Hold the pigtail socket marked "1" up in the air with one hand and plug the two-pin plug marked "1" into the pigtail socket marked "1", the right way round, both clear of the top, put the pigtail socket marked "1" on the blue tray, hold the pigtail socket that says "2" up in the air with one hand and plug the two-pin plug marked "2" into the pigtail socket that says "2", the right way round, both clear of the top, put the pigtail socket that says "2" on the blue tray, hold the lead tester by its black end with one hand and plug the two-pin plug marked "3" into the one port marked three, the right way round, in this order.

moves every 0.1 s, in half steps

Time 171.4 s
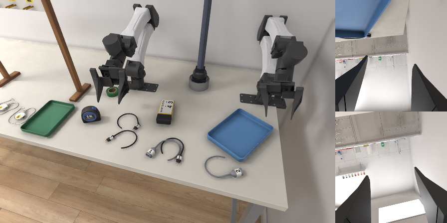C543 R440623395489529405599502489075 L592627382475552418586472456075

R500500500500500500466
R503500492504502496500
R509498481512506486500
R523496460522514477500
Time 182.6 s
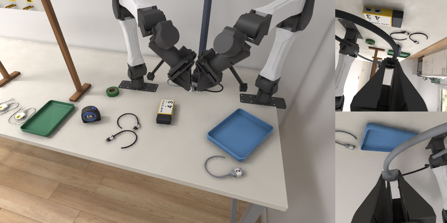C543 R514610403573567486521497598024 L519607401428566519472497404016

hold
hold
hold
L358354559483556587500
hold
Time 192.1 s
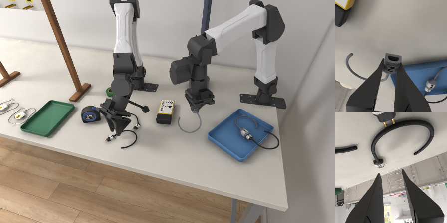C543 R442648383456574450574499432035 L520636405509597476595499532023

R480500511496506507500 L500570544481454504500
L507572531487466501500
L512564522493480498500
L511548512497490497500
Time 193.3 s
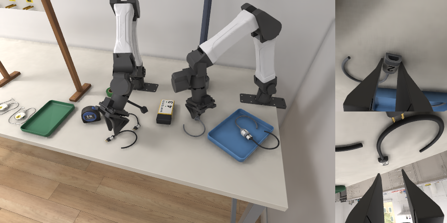C543 R441648384454573450573499432035 L523652411515594470586503551038

hold
L507504504503502497500
L504476507504508499500
L502446511509518497500
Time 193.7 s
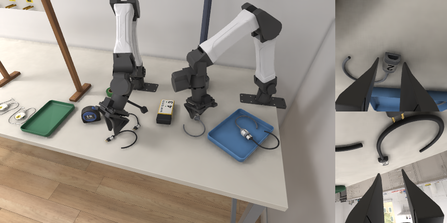C543 R441648384454573450573499432035 L523650412515595472587501549040

L505432517519536496500
L512438524528556495500
L525454526533568494500
L529466522534572496500
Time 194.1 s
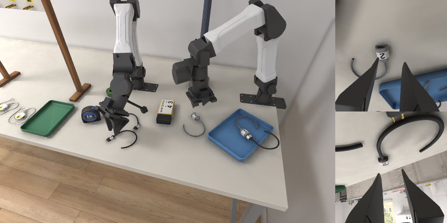C543 R441648384454573450573499432035 L526641416511598484599491515040

L529474519533576500500
L526478516534578504500
L524480511531576510500
L522480506529576511500
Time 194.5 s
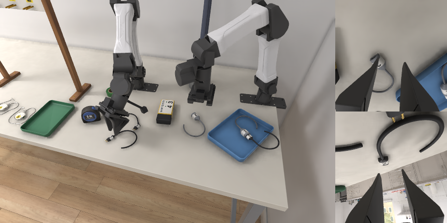C543 R441648384454573450573499432035 L531637419505600501593496464040

L523484504528576515500
L523488504528576518500
L518492499525576523500
L514496495522576526500
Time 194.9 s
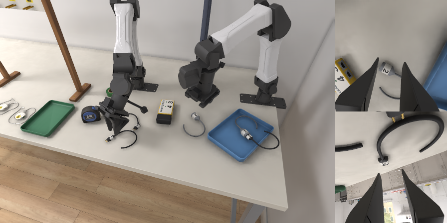C543 R441648384454573450573499432035 L535636419498598517564515425040

L509498492520576530500
L505498490519572535500
L499500487517572539500
L495504486514572542500
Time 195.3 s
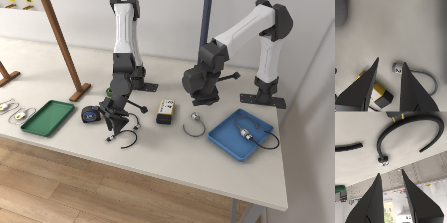C543 R441648384454573450573499432035 L535636417488594532517534408040

L489504485511570544500
L485504487508568547500
L479504487505566550500
L476504486504564554500
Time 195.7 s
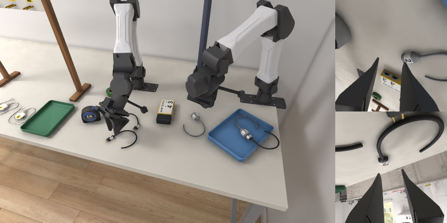C543 R441648384454573450573499432035 L532637414478587545465536413040

L474504486502562555500
L469506488499560558500
L466508488497558558500
L466514490495552556500
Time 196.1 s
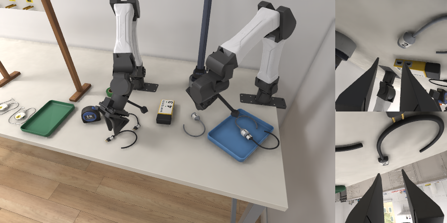C543 R441648384454573450573499432035 L527638412468577555425515435040

L473522492497540547500
L480528496497528532500
L490524498498516518500
L496512498500506508500
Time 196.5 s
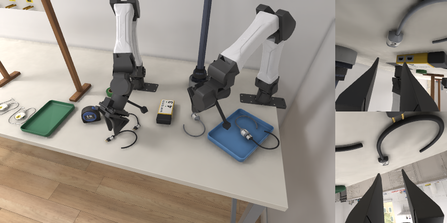C543 R441648384454573450573499432035 L523642411463572559414498448040

hold
hold
R484506504500508503500 L503530500500504500500
R473514503500514506500 L504554499499506499500
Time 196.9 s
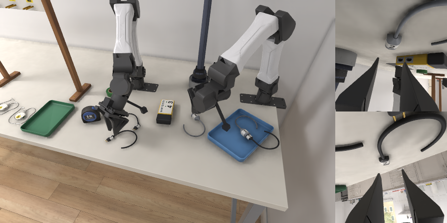C543 R440648384452573451571500430035 L523645411463571560413497450040

R476524503500512506500 L506562500
R487532504 L503552497500502497500
R497534503 L502536496
R499532501 L502526496500500500460
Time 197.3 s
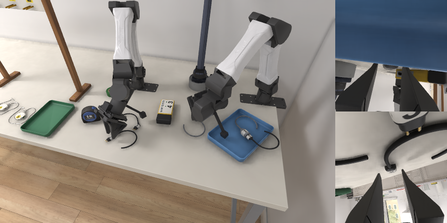C543 R438653384449572453569501427035 L524653411465572560413498451040

R497526503
R499520501501500501465
R497516503
hold
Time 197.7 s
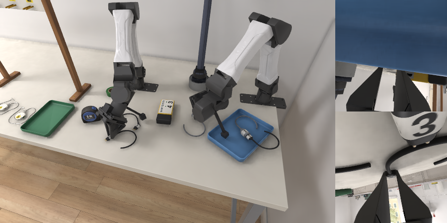C543 R437655384447571453569502427017 L524653411465571561413499451023

hold
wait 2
R506480492503496497500 L493490493496500501500
R513444482504488496500 L486466488494498503500
R531402477510468496500 L478438479494496505500
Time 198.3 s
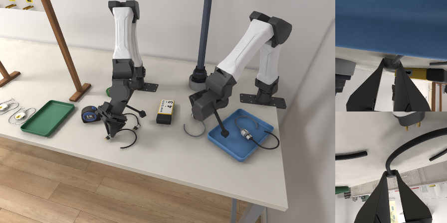C543 R439650383451573453572504431017 L523650411464572560414499450023

R549380479516450493500 L470418476494494508500
R567382490520434492500 L470402476493492507500
R576398503522426491500 L478394477493488507500
R581416517519420491500 L489392477493484504500
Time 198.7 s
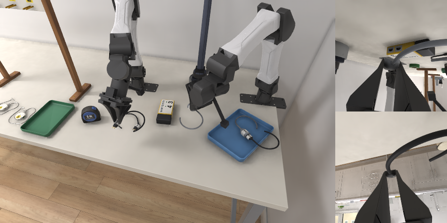C543 R451630382476582448594507468017 L518633406458572555417493445023

R584424523516418491500 L501392477494480503500
R587428526512418492500 L509392478494472500500
R588430527507418490500 L518392481496466498500
R587436531503420489500 L526396484497458500500
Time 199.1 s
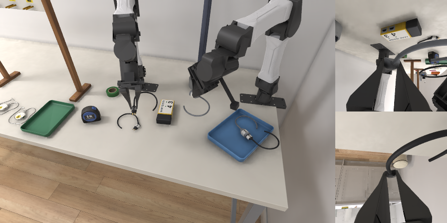C543 R467618387509587451598501521017 L520614402449574544428492431023

R584440534499420487500 L532402484500452500500
R586442537495418486500 L533420488501448501500
R589442540492418486500 L527438491504448502500
R589444545489420483500 L517466498506450503500
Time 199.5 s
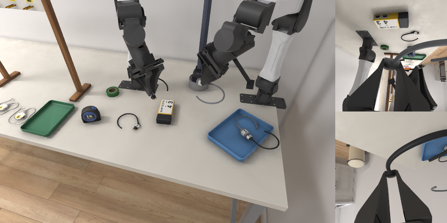C543 R483608394540584463574494567017 L525601400437573527454493411023

R590450550487422480500 L508490500507452504500
R593460550482424475500 L498520504507460504500
R595474546481428477500 L488540508505472506500
R584494537484444480500 L484546509503484506500
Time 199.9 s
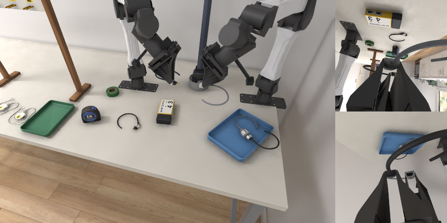C543 R500602403565573481534495594017 L525605401431571514476497403023

R567512528489464485500 L487538509
R540514517495482491500 L491520505
hold
hold
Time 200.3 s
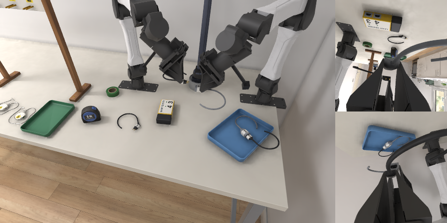C543 R506605405570570486523496597017 L523609402430570513478496402023

hold
R510512502500498500500
R515526502501496499500
R518534502503494500500
R517530501
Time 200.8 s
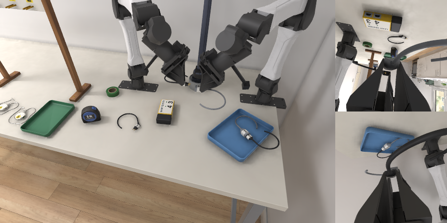C543 R508608406571570488521496598017 L523609402430570513478497402023

R516522499
R510512499500498500500
R507506499
hold
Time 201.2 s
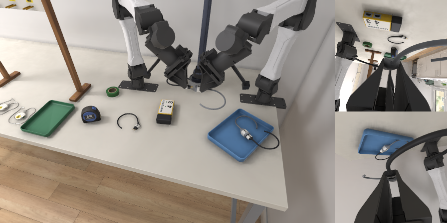C543 R510611406571570489520495598017 L523609402430570513478497402023

hold
hold
R502500496
R503498492497500500500
R510496493
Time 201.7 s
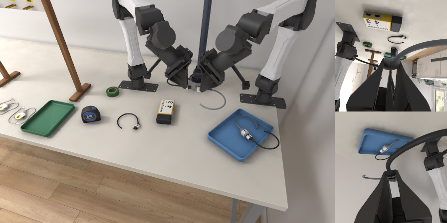C543 R510610405571570489519496598017 L523609402430570513478497402023

R513496493
R514498495500500500500
R514498495
hold
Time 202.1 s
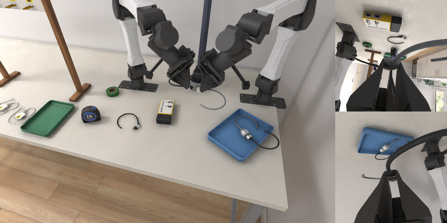C543 R512611405570570489520496598017 L523609402430570513478496402023

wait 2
R510498496497498497500
R517494495496496496500 L494494503500502503500
R536478486489490485500 L473478506498508515500
R560458477481486474500 L444456511496514531500
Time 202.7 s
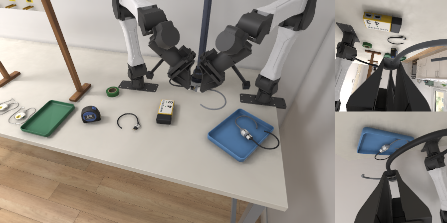C543 R513611405571570489519496598017 L524609402430570513478497402023

R587432470472478461500 L420432517493524545500
R612410467462470451500 L401412526491532558500
R639384464453460438500 L378384537488542572500
R660362463444452429500 L360362546487550583500
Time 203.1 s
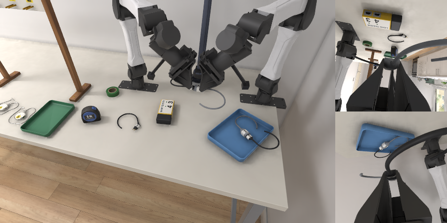C543 R515609404573567490518495598017 L522608402428568513478495403023

R661358462442450426500 L357358549487552586500
R654362463
R648366463444454432500 L365366544486550582500
R644370461444456434500 L370370542486548579500
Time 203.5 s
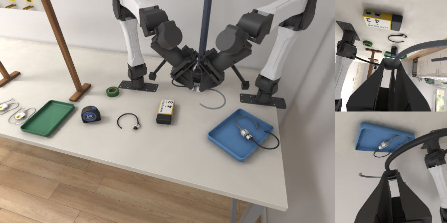C543 R517609404574567490518495598017 L522608402428568514478496403023

R643370462 L368370544
R634378462448458436500 L373376540486546576500
R596418468462472456500 L407416527491530552500
R550464475480488478500 L449460512495514527500
R505500490494500500500 L497494506499502501500
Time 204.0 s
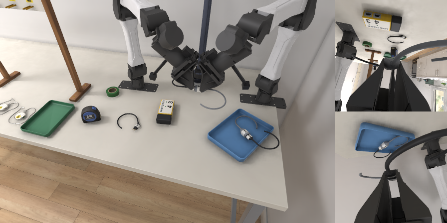C543 R516610404572569490518496598017 L523609402429570513478496402023

R470524506508508517500 L535520500501492483500
R467526509509510519500 L540522499502492482500
R474520510508508514500 L531518501503494486500
R491510508504502507500 L514508506503498494500
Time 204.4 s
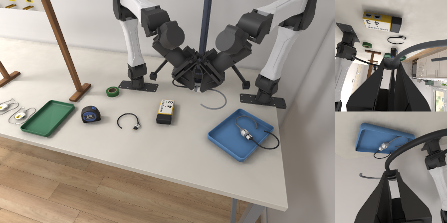C543 R516611404571570489519496598017 L524609402430570513479496402023

R503502500500500500500 L500500506501500501500
R503500497499500499500 L499500501501500501500
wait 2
L498498504500500500518
R502500496 L497496503
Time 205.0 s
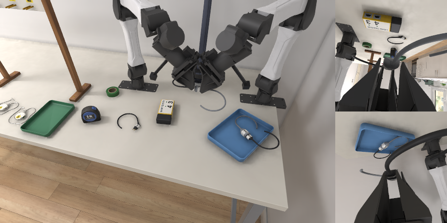C543 R516611403571570489519496598017 L524609402430570512479496402040

L499496501
L499492499
L500478489500496500500
R504502499500502500500 L501460472500490500500
